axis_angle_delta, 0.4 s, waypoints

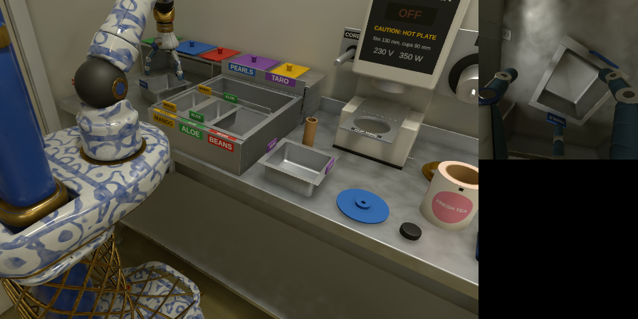R 528 264 982, -1 0 -100, 19 98 0, 135, tips 0 -76 147, 65 38 147, -65 38 146. Base. Camera -368 -646 1425, 70 44 -56, 56 -83 5

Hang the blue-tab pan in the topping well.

position: 0.0 0.0 -2.2; rotation: -0.46 -0.89 0.00 0.5; gripper: 13.5; thumb: 0.0 0.1 -0.1; index: 0.1 0.1 0.0; middle: 0.0 0.0 0.0
base: 0.0 0.0 0.0
